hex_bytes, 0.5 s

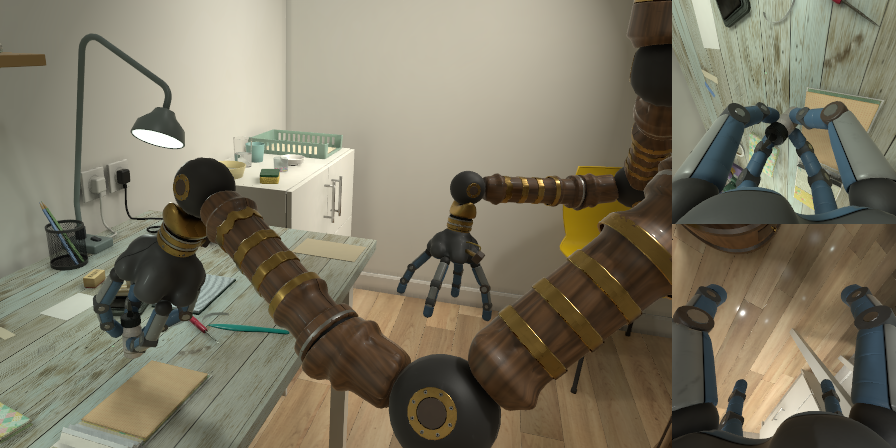R 282 601 1203, -14 98 -13, -87 -6 50, 195, tips 0 -110 179, 109 0 179, 0 109 179, -109 0 179. L -305 440 751, -47 87 15, 80 35 49, 27, tips 0 24 178, 23 1 178, 0 -22 178, -23 0 178. Camera 1275, 1 32 95, 100 -3 0

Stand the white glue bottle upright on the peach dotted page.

80180080080080080000080080080080080080080080080080080080049888677D8057B97BBEFF80080080080080080080080080080C80D7F2
